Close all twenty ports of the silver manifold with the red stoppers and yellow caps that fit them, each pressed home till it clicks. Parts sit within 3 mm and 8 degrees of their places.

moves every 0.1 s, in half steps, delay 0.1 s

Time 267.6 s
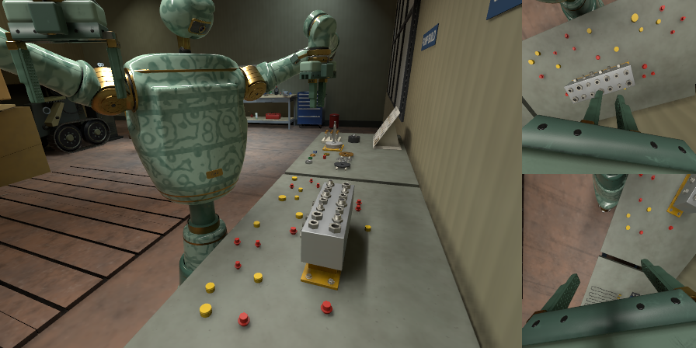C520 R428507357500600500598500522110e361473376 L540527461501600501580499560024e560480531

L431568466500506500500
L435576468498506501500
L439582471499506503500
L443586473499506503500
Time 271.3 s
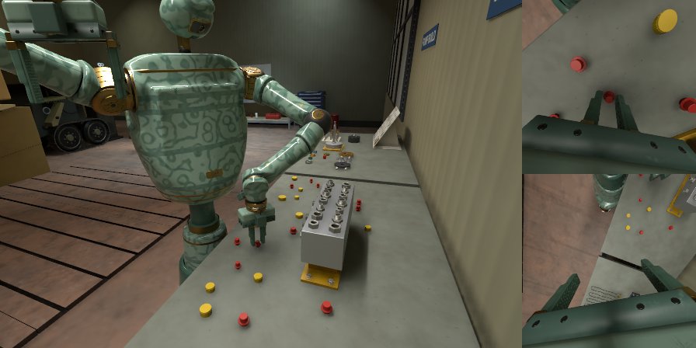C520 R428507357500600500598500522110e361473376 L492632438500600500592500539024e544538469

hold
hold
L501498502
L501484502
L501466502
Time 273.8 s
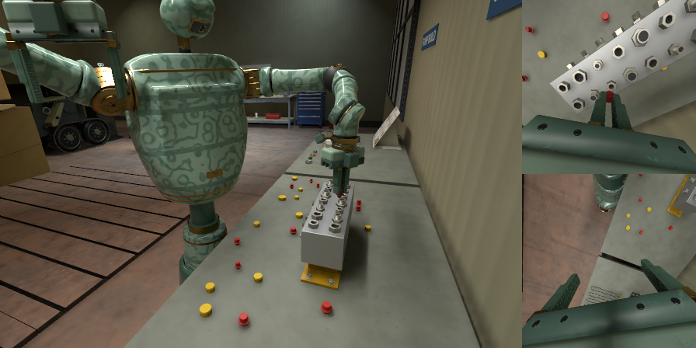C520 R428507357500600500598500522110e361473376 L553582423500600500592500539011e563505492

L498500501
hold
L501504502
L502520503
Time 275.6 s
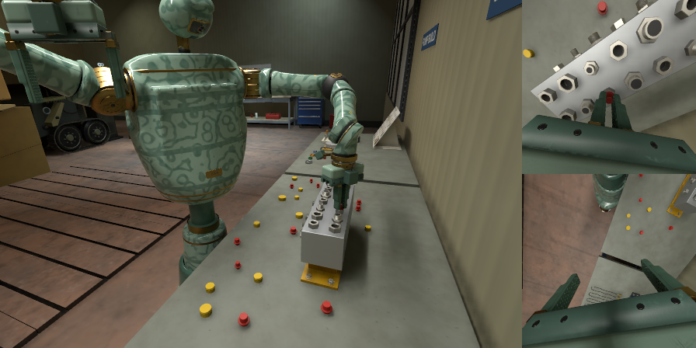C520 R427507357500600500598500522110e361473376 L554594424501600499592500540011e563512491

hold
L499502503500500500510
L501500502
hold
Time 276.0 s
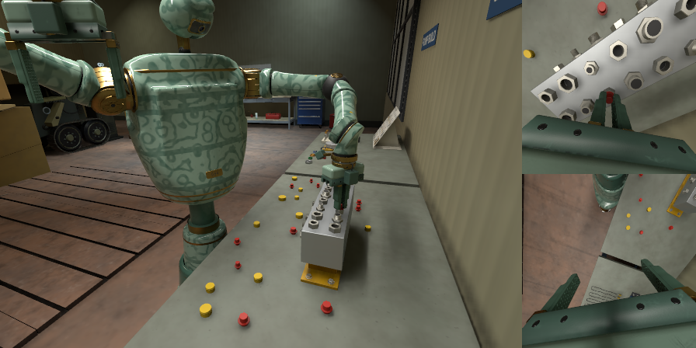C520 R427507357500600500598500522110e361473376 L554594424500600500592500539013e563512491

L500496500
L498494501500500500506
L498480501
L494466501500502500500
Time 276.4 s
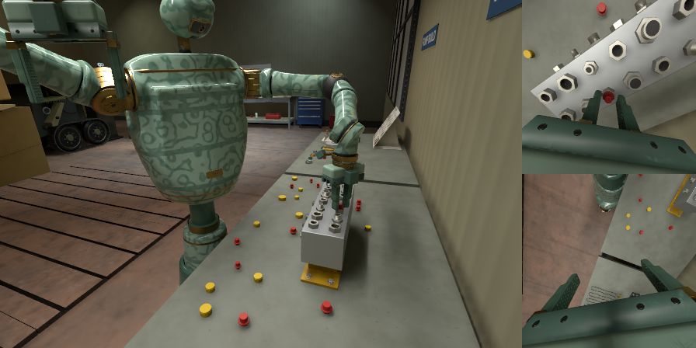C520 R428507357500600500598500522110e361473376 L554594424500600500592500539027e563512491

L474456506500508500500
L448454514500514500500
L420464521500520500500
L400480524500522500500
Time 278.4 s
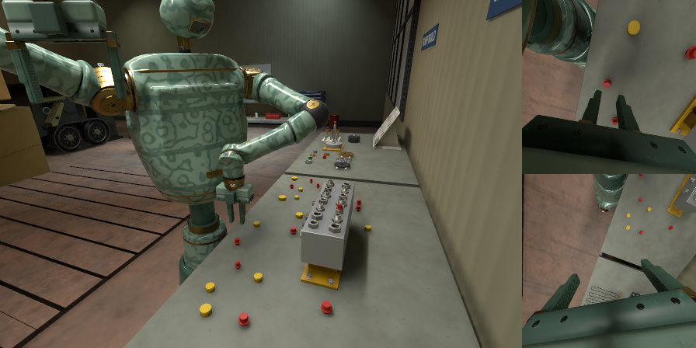C520 R428507357500600500598500522110e361473376 L475616442500600500594500467027e538532460

L501526502
L500508500498502501500
L502500499
hold
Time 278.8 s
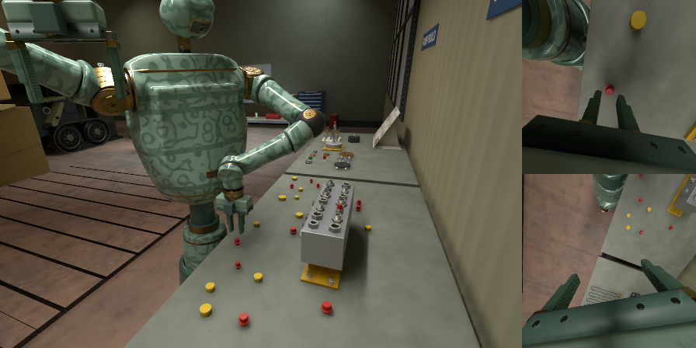C520 R428507357500600500598500522110e361473376 L474623442500600500593500463027e537537461

L500502500
L500516500
L500530500
L500534500
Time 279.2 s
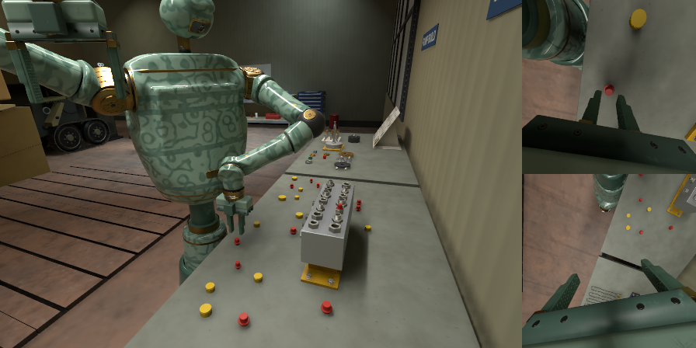C520 R428507357500600500598500522110e361473376 L474625442500600500593500462027e536538461

L500528500
L500520500
L500512500
L500506500
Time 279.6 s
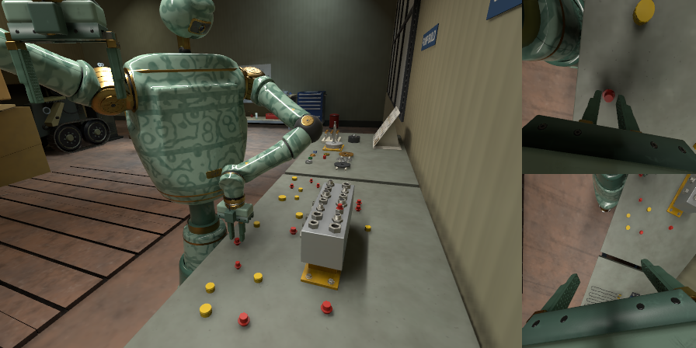C520 R428507357500600500598500522110e361473376 L474631442500600500593500462027e535542462

hold
hold
L500500500500500500472
hold
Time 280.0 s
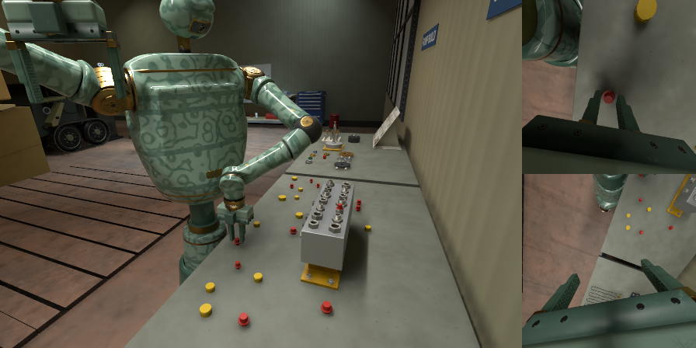C520 R428507357500600500598500522110e361473376 L474632442500600500593500462027e535543462

hold
hold
L501498502
L501486502
L502468499
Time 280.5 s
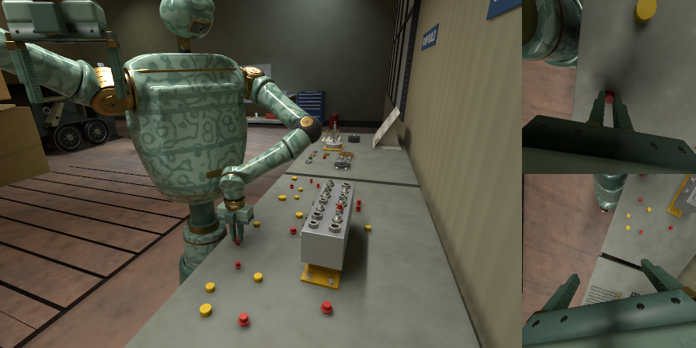C520 R428507357500600500598500522110e361473376 L474631442500600500593500462014e535543462

L509446495
L519430489
L535418480
L545416474
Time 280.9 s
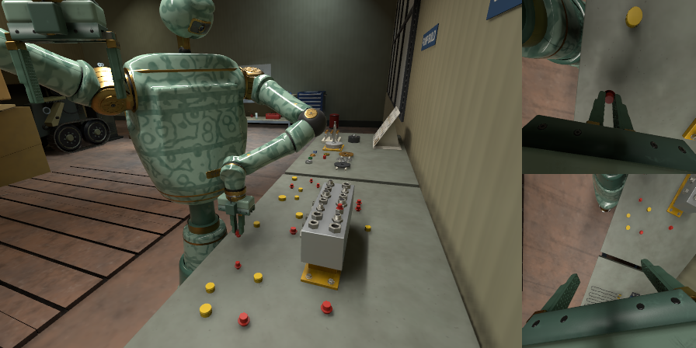C520 R428507357500600500598500522110e361473376 L476621440500600500593500462014e538535461

L553416469
L559420466
L562424464
L565430460500500500500
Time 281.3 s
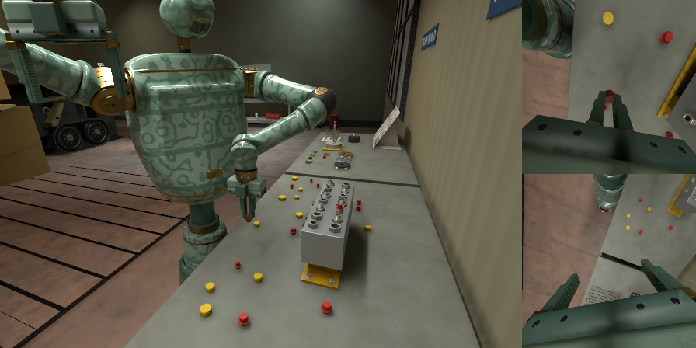C520 R428507357500600500598500522110e361473376 L487604434500600500593500463014e547520464

L571438456
L575444454
L578452452
L580458451
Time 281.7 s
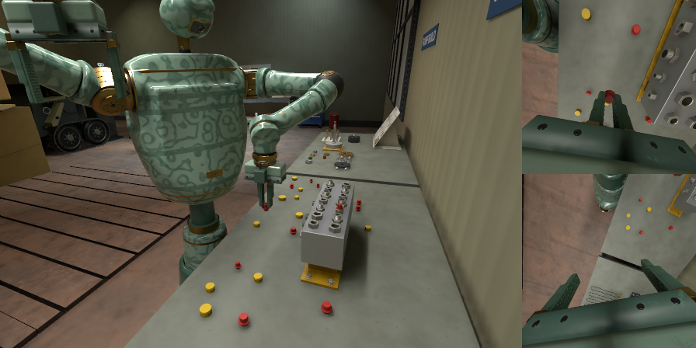C520 R428507357500600500598500522110e361473376 L502590425500600500593500462014e552509469

L584464449
L585470448498500501500
L580482451
L571494456
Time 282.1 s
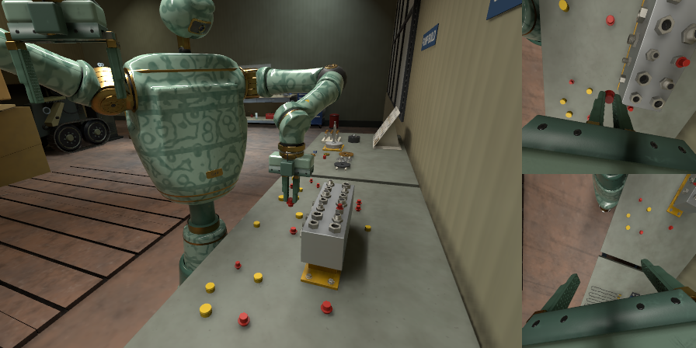C520 R428507357500600500598500522110e361473376 L520583414499600501593501463014e555506473

L552508467
L533518481
L514514492
hold
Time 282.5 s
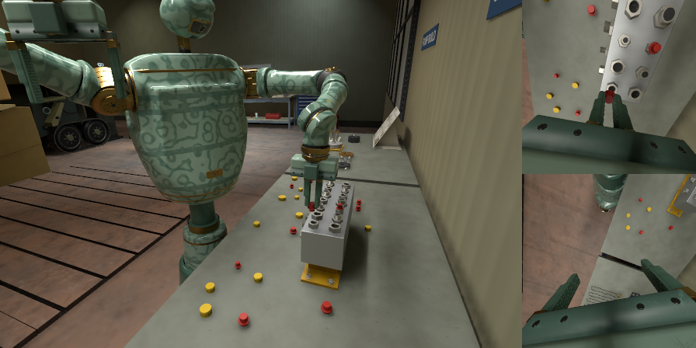C520 R428507357500600500598500522110e361473376 L531584407499600501593501463014e554508472

hold
hold
hold
L501510497
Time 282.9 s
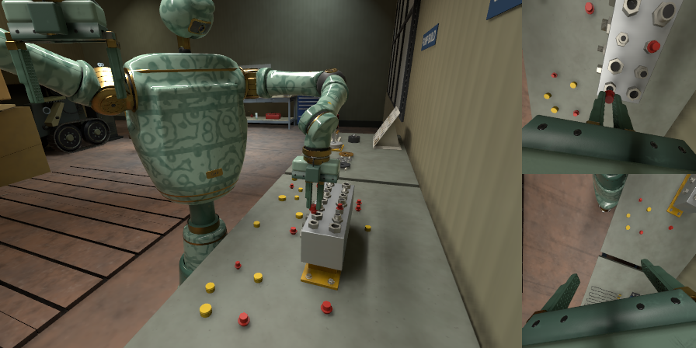C520 R428507357500600500598500522110e361473376 L532584407500600500593500463014e554509472

L502526496
L502538496
L501540497
L500536500
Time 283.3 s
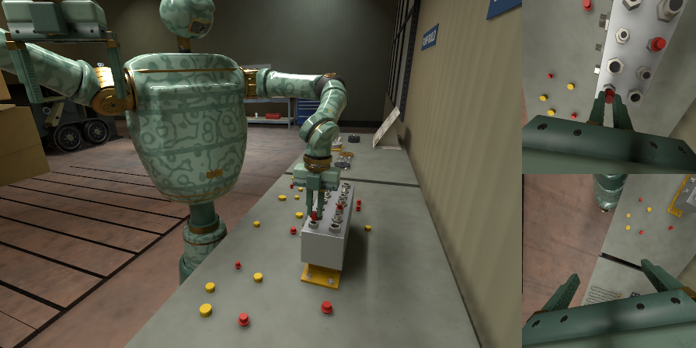C520 R428507357500600500598500522110e361473376 L532590406500600501593501463014e553512471

L498532501
L499534503
L502518499
L503516501
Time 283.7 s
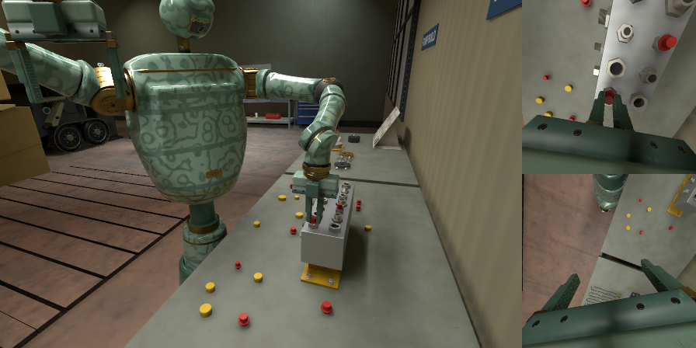C520 R428507357500600500598500522110e361473376 L532594406500600500593500463014e553515470

L503518501
L503520501
L503520501500500500500
hold
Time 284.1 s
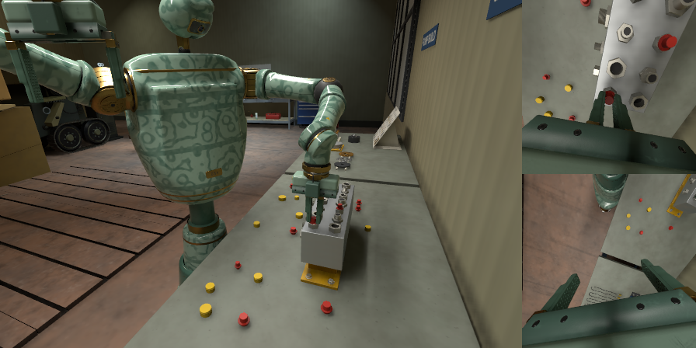C520 R427507358500600500598500522110e361473376 L532594406500600500593500463014e553515470

hold
L502502499
hold
hold
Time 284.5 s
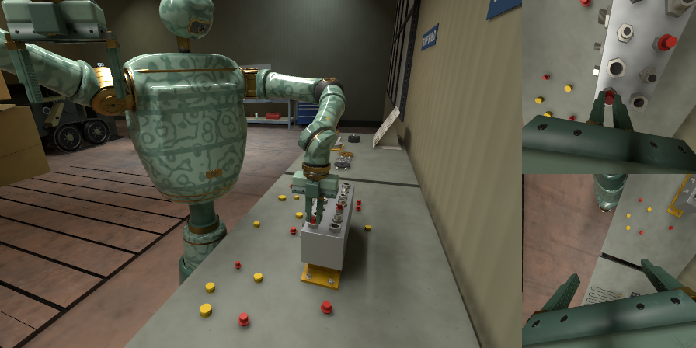C520 R428507357500600500598500522110e361473376 L532594406500600500593500463014e553515470

L503500501498500501510
hold
L503498501
hold
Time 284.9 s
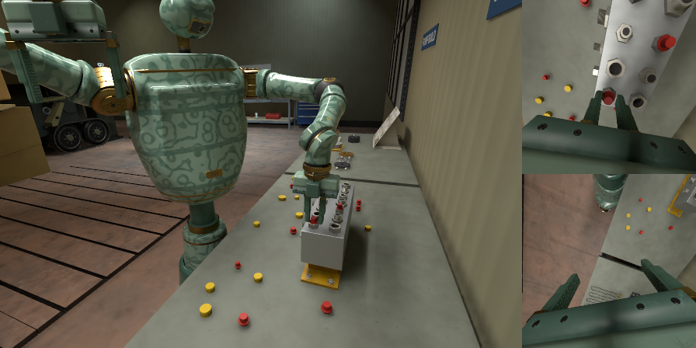C520 R428507357500600500598500522110e361473376 L532594406500600500593500463024e553515471

L498494501500500500506
L498480501
L493468500498502501505
L468466493493506504500
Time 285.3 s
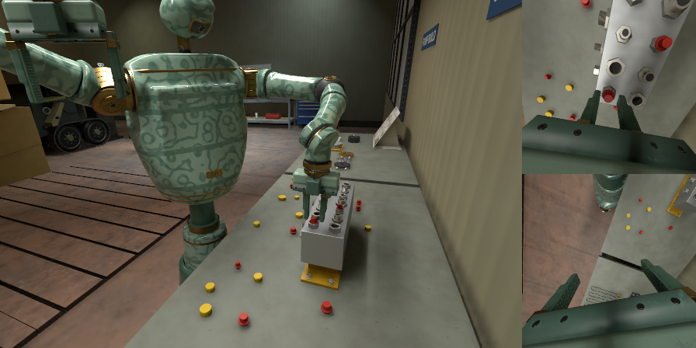C520 R428507357500600500598500522110e361473376 L532591406500600500593500463035e553514471

L439474487489512509500
L411494483485516511500
L395516478482518513500
L388530475480520514500
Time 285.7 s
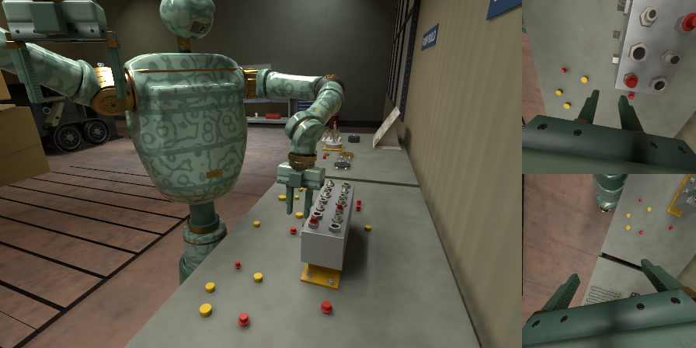C520 R428507357500600500598500522110e361473376 L518588403493599492589502454035e553513470

L391538476480520514500
L394546477480520514500
L395552478481520516500
L399558478480520517500
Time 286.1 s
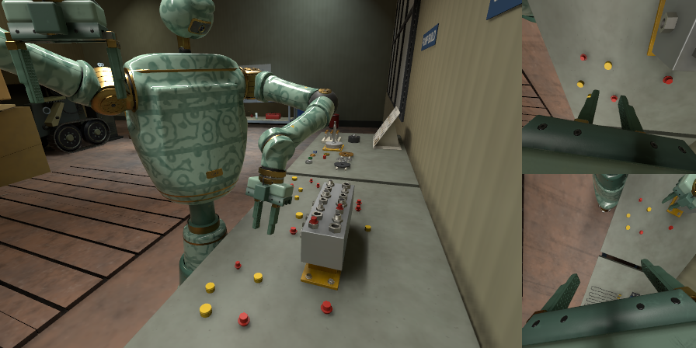C520 R428507357500600500598500522110e361473376 L495597397481596480581504441035e547523465

L404560478479518515500
L405562477479518515500
L406564478480518514500
L414564481482518513500e444560491
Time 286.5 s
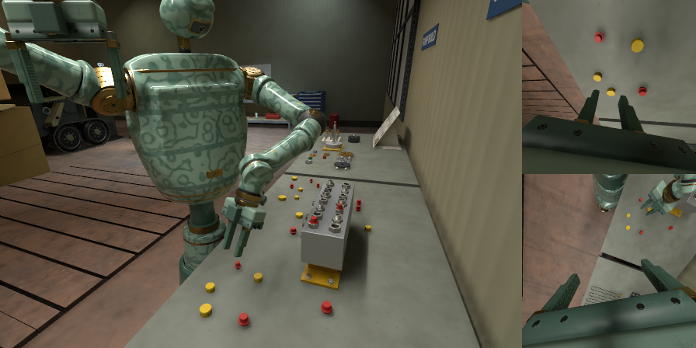C520 R428507357500600500598500522110e361473376 L474610393467590471571503430035e538538462

L428560484483516510500e449550495
L453552488484512509500
L475542494490508506500
L492526498495504503500
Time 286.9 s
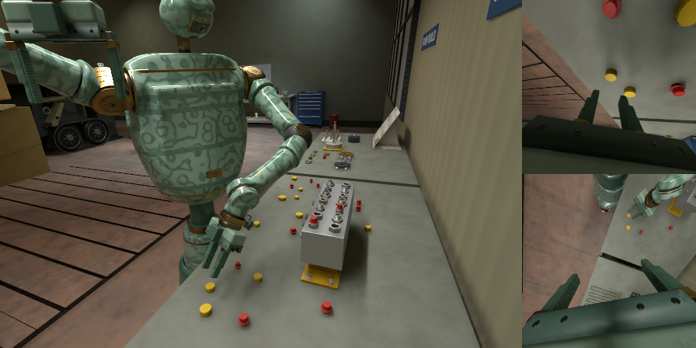C520 R428507357500600500598500522110e361473376 L461622390457584466562501422035e527549461

hold
hold
hold
hold
L502518503
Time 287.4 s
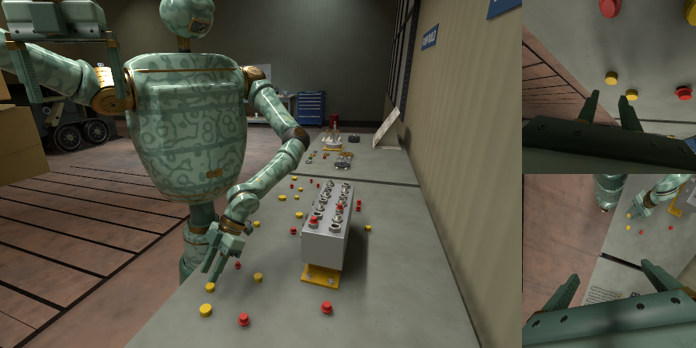C520 R428507357500600500598500522110e361473376 L460624390456583466561500421035e525551461

L503536505
L500540504498500501500
L501532502
L500522500
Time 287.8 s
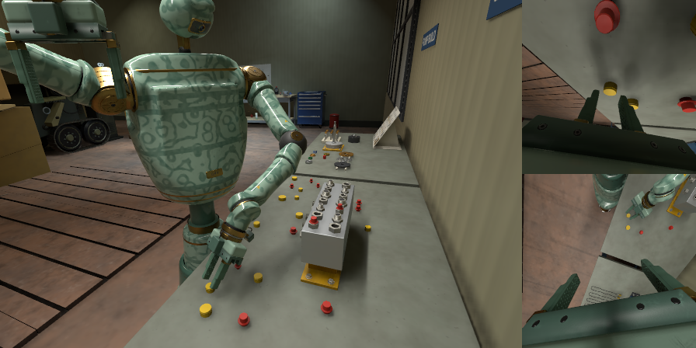C520 R428507357500600500598500522110e361473376 L460631390456583466561500421035e523554463

L500514500
L500508500
hold
hold
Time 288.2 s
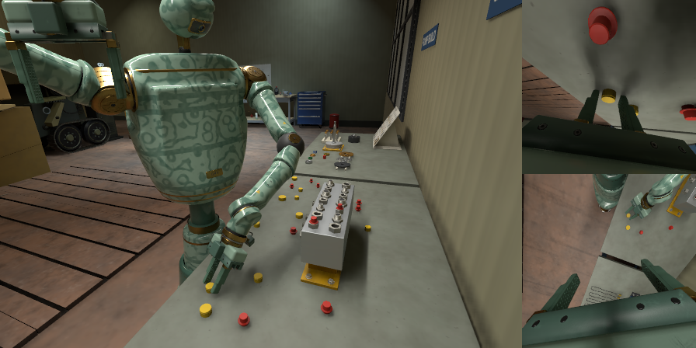C520 R428507357500600500598500522110e361473376 L460633390456583466561500421035e521556463

L501500502500498500465
hold
L498500501500500500500
hold
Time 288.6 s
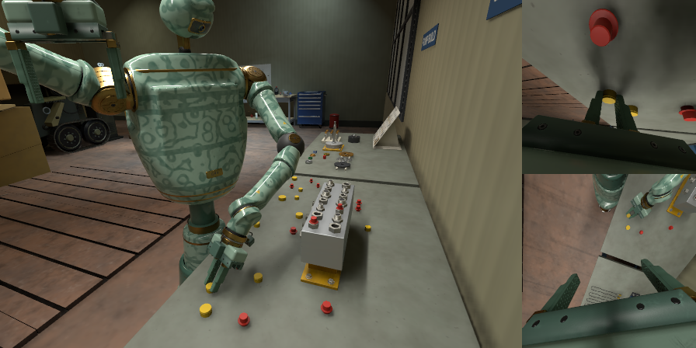C520 R428507357500600500598500522110e361473376 L460634390456583465562500422022e521556463

L500496500
L501482502499500498500
L503464501498500497500
L515446498493498488500
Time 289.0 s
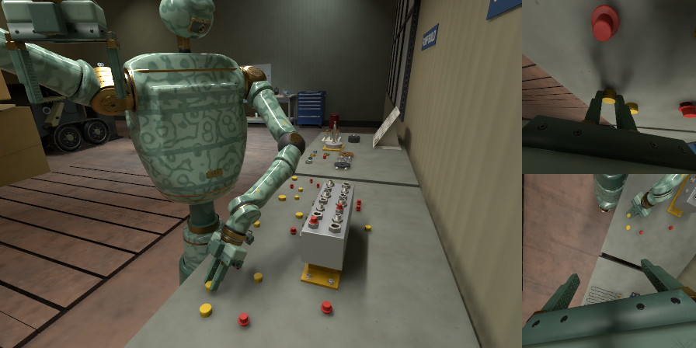C520 R428507357500600500598500522110e361473376 L460631390457583465562499421022e522555463

L532434495486494480500
L553428492479492473500
L572432493477490469500
L586444501477488469500
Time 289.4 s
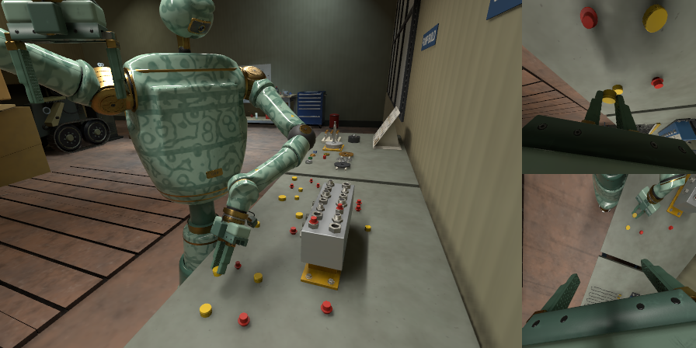C520 R428507357500600500598500522110e361473376 L469617389471584453564480425022e530550464

L593456513477488469500
L596468529476490468500
L595480547478490466500
L587490565478490466500e539514579
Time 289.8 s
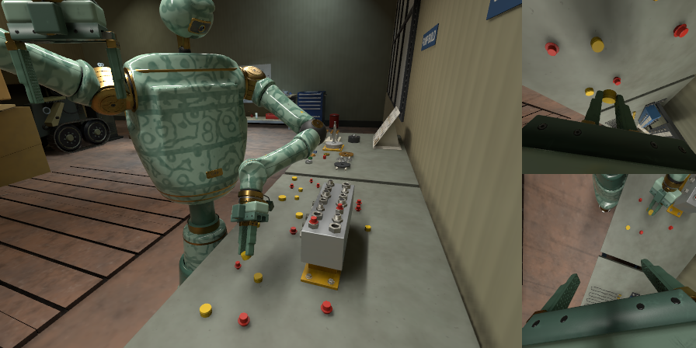C520 R428507357500600500598500522110e361473376 L488608393494578438562454436022e541547473

L576496578476488468500e533520587
L565500587476488468500
L559504593478488466500
L554506596478490466500
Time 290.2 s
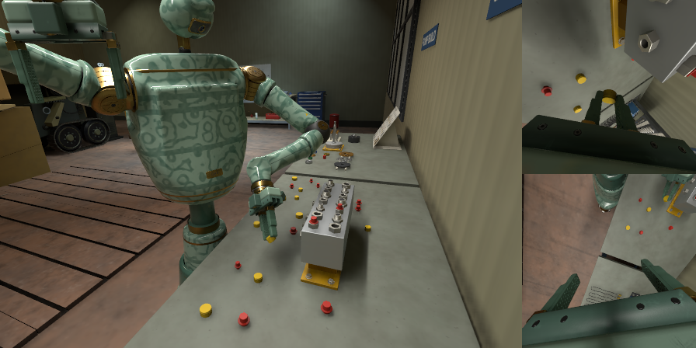C520 R428507357500600500598500522110e361473376 L503606409515565426553431450022e548551491

L550506601478490466500e503518596
L546506603476488468500e499514589
L544508602476488468500e494512585
L544510602478488466500e490510582
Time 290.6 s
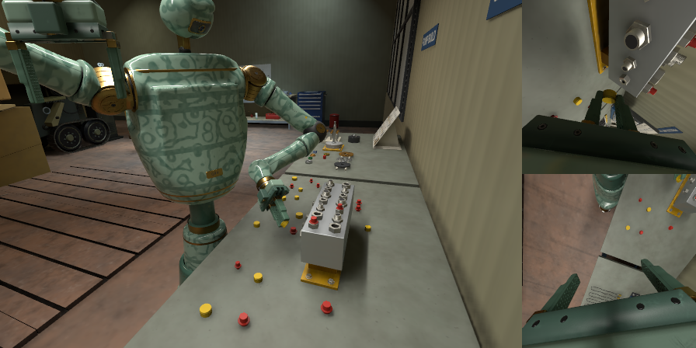C520 R428507357500600500598500522110e361473376 L513607429534546418539414467022e550555511

L545508604477490465500e487506577
L546510603478490466500e485504569
L548510602478488466500e482504564
L547510593479488468500e480504553
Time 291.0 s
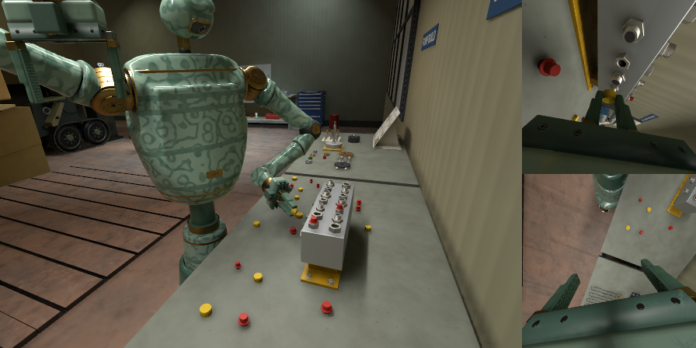C520 R428507357500600500598500522110e361473376 L523608450548523415520403485022e548555527

L547508579481490472500e483502542
L543506554485492479500
L536504530491494484500
L524504514
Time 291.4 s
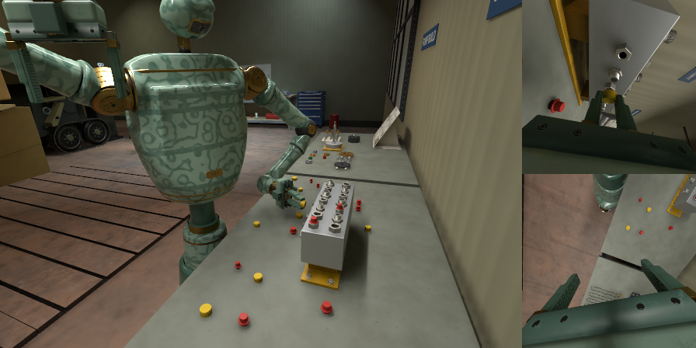C520 R428507357500600500598500522110e361473376 L532609464555502417503400499022e544556536

hold
L501500502500500500500
hold
L502500499
L511496491
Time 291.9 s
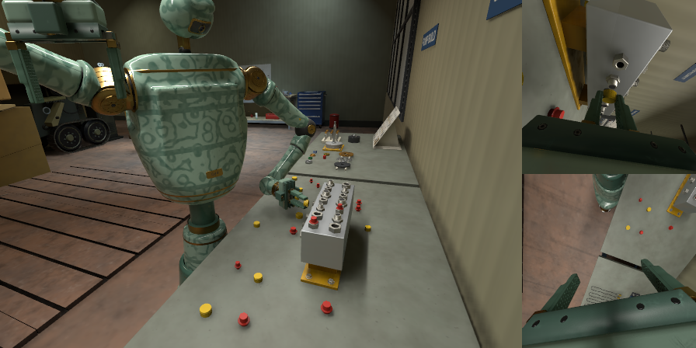C520 R428507357500600500598500522110e361473376 L534609465556500417500400500022e544556537

L522494482
L527494482
L529498486
L526498489
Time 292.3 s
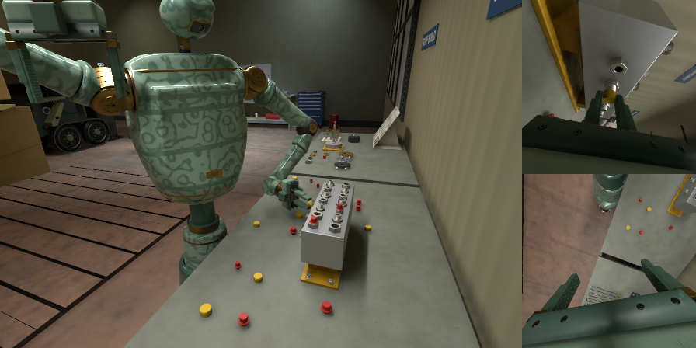C520 R428507357500600500598500522110e361473376 L538608462556500417500400500023e546554536

L523498491
L524498490
L522500490
L523498489499496498500
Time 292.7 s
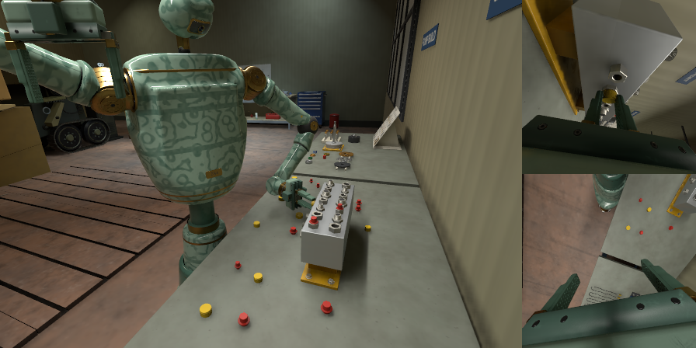C520 R427507357500600500598500522110e361473376 L540608462555501416501400500023e547553536

L525498488
hold
hold
hold
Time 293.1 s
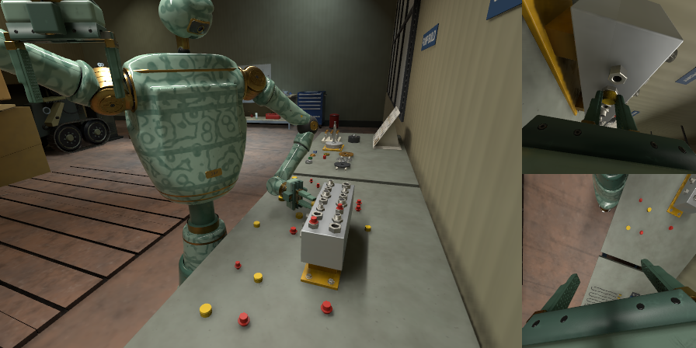C520 R427507358500600500598500522110e361473376 L541608461555500416500400500023e547553536

L505500497500498500500
hold
hold
L505498497500498500510
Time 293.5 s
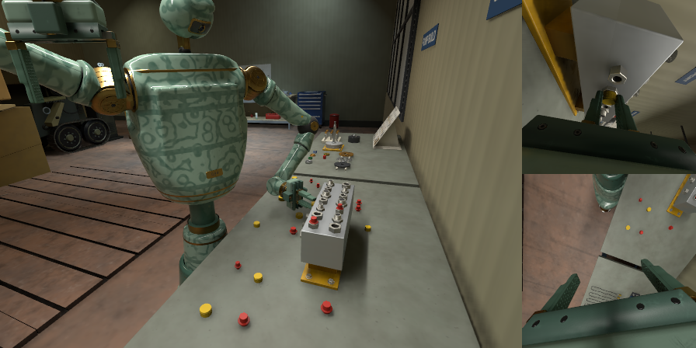C520 R428507357500600500598500522110e361473376 L541608461555500416500400500022e547553536

hold
L499500498
hold
L493500504
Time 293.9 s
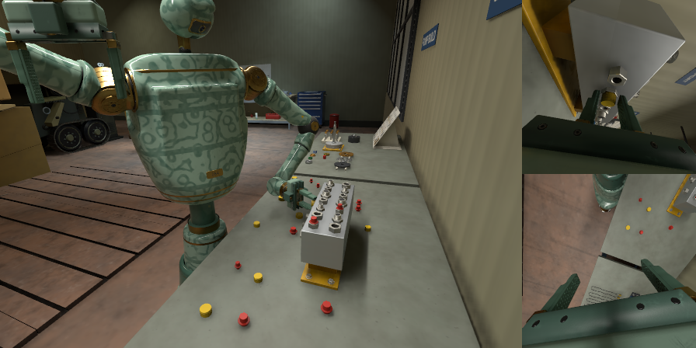C520 R428507357500600500598500522110e361473376 L541608461556500417500400500032e547553536

L482500508
L468500509501500502492
L451498496506498510500
L440496477509498520500
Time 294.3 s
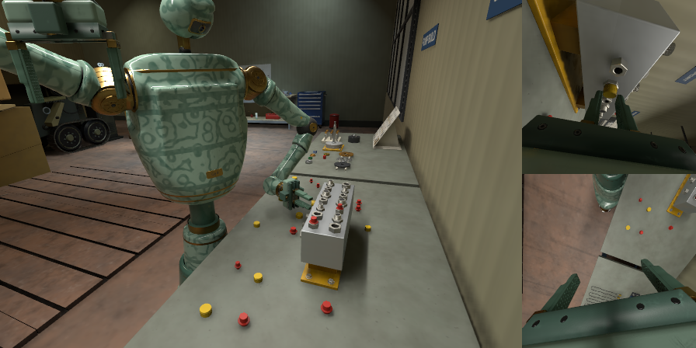C520 R428507357500600500598500522110e361473376 L537608462556501417502400499025e546554537

L436494454513498527500e496516474
L440494433516498532500e499518459
L445494421518498536500e497520451
L448494419517498537500e495520447
